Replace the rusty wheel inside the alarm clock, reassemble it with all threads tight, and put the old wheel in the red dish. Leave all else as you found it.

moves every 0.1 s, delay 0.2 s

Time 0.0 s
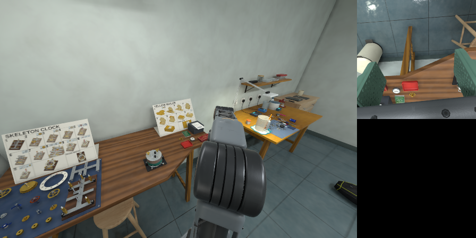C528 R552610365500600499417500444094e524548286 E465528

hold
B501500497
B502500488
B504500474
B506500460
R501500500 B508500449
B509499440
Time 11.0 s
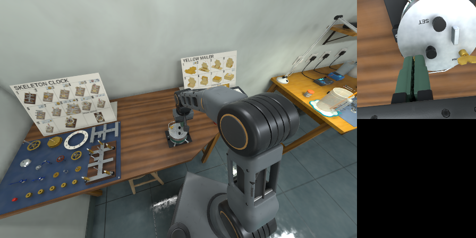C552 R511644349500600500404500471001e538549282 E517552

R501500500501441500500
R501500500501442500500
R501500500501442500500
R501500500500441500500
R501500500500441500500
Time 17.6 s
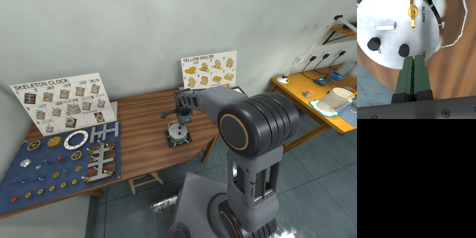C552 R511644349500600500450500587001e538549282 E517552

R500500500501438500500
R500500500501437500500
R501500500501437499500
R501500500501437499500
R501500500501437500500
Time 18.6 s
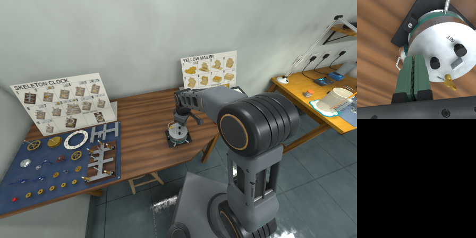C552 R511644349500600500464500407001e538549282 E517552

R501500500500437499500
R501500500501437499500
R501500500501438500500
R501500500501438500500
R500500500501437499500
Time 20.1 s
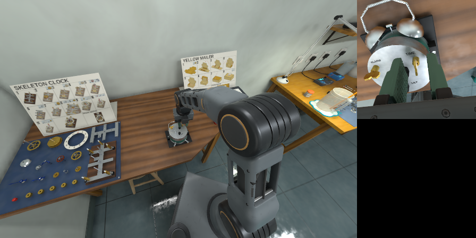C552 R511644349500600500598500518029e538549282 E517552

R500500500499562500500
R500500500499563501500
R500500500500563501500
R500500500500563500500
R500500500500563500500
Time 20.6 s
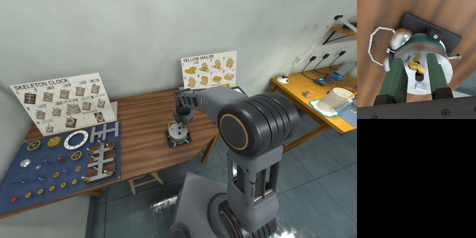C552 R511644349500600500569500427029e538549282 E517552

R500500500500563500500
R500500500500562500500
R500500500499562500500
R500500500499563501500
R501500500500563501500
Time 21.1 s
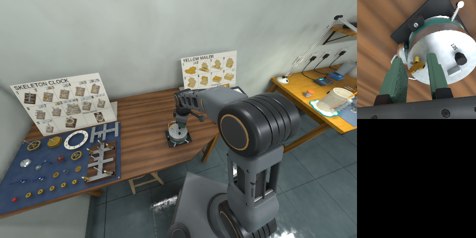C552 R511644349500600501474501403029e538549282 E517552

R500500500500563500500
R500500500500563500500
R500500500500562500500
R501499500500562501500
R500499500500563501500
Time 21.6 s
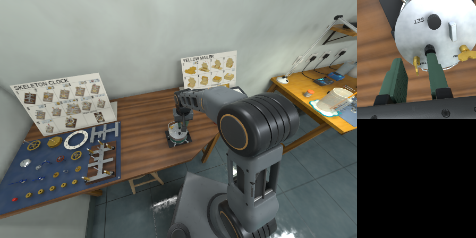C552 R511644349500600500400500493029e538549282 E517552

R500500500500563500500
R500500500499563500500
R500500500500563501500
R500500500500563501500
R500500499500562500500
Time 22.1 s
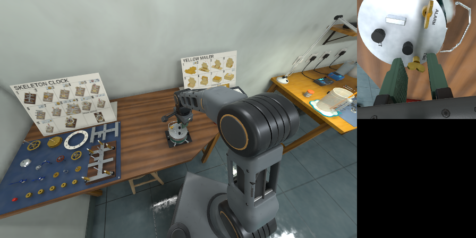C552 R511644349501600500450500587029e538549282 E517552

R500500500499562500500
R500500500500562500500
R500500500500559500500
R500500500500538500500
R500500500500515500500
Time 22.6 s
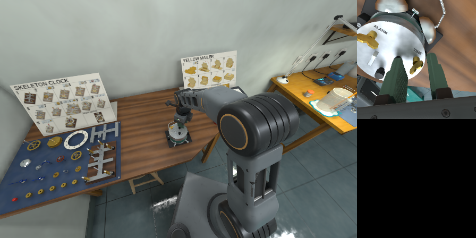C552 R511644349500600499547500588029e538549282 E517552

hold
hold
R500500500500500500471
hold
hold
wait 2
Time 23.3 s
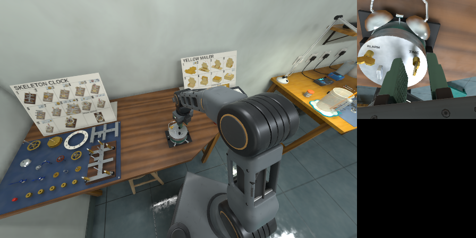C552 R511644349500600500581500559029e538549282 E517552

hold
hold
hold
hold
hold
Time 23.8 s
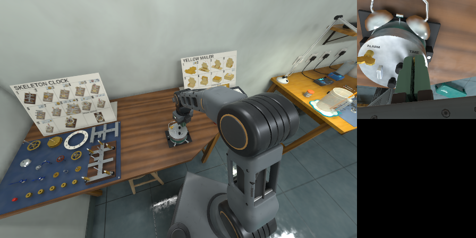C552 R511644349500600500581500559002e538549282 E517552

R500500500500495500500
R500500500500475500500
R500500500500452500500
R500500500500440500500
R500500500500438500500
R500500500500437500500
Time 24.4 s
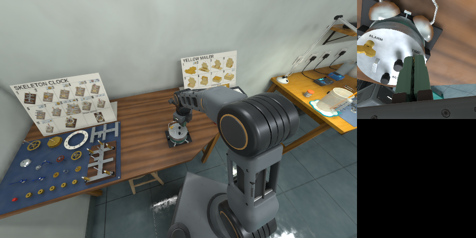C552 R511644349500600500556500583001e538549282 E517552

R500500500500437500500
R500500500501437500500
R500500500501437500500
R500500500500438500500
R500500500500438499500
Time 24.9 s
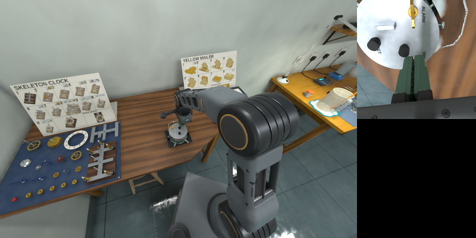C552 R511644349500600500450500587001e538549282 E517552

R500500500500437499500
R500500500500437500500
R500500500501437500500
R501500500501437500500
R501500500501437499500
